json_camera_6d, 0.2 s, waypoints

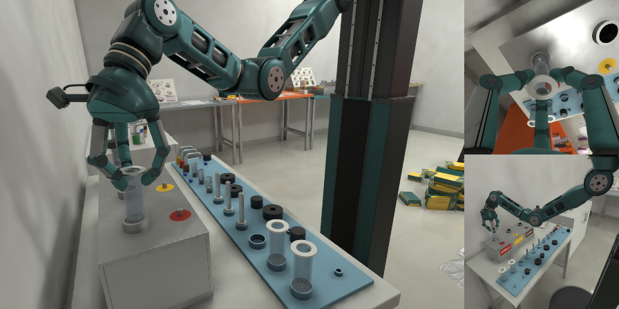R -157 34 416, -1 95 31, 47 -27 84, 24, tips 0 -19 152, 18 11 152, -18 11 152. Base. Camera 376, -4 -95 -31
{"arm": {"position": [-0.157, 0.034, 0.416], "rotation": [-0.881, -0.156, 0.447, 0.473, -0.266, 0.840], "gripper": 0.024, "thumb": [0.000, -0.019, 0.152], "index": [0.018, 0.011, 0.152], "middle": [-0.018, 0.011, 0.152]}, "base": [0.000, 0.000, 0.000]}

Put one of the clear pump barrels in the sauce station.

{"arm": {"position": [-0.161, 0.042, 0.415], "rotation": [-0.882, -0.140, 0.451, 0.471, -0.323, 0.821], "gripper": 0.009, "thumb": [0.000, -0.012, 0.149], "index": [0.006, 0.008, 0.147], "middle": [-0.006, 0.008, 0.148]}, "base": [0.000, 0.000, 0.000]}
